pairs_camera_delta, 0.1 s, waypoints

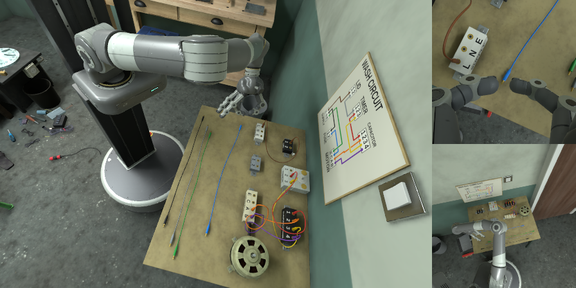R 140 -134 905, -5 87 49, -97 7 -23, 14, tips 0 -20 158, 30 125 157, 0 18 160, -30 124 157. Base. Camera 760, 11 -53 -84

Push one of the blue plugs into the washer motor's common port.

position x=-22 y=-18 z=+33 rotation rx=+5.8 ry=+1.5 rz=+3.9 grip=-1 thumb thumb_x=+0 thumb_y=+0 thumb_z=+0 index index_x=+0 index_y=+1 index_z=+0 middle middle_x=+0 middle_y=+1 middle_z=+0 ring ring_x=+0 ring_y=+0 ring_z=+0 | base forward=+0 left=+0 turn_left=+0.0
